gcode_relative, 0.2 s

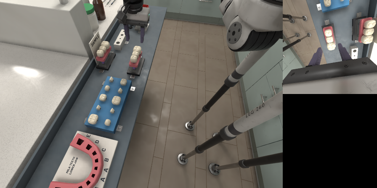R 626 -4 1033, 1 0 -100, 99 17 1, 52. Base. Camera 404 471 1403, 21 -50 -84, -93 -37 -1

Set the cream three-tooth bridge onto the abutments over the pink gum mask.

M2
